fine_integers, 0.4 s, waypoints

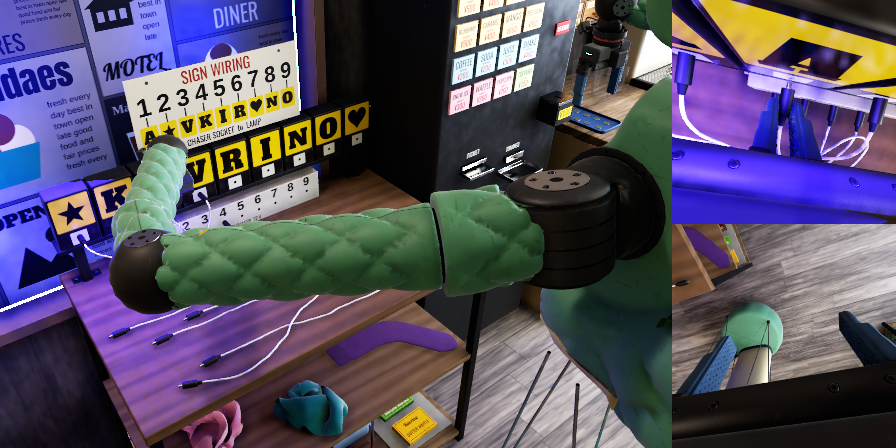R 507 -401 366, 0 0 -100, 0 -100 0, 110. L 935 531 143, 42 3 -91, 7 -100 0, 13. Base. Camera -305 800 928, 71 -42 -57, -53 -85 -2
50723,-40091,36639,31401,-11,-27,11000,93466,53086,14317,-30520,-1047,-6725,1265,0,0,0

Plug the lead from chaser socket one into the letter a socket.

50701,-40129,36634,31404,-10,-43,11000,94361,53020,14161,-30519,-1046,-6717,9,-6,2,5
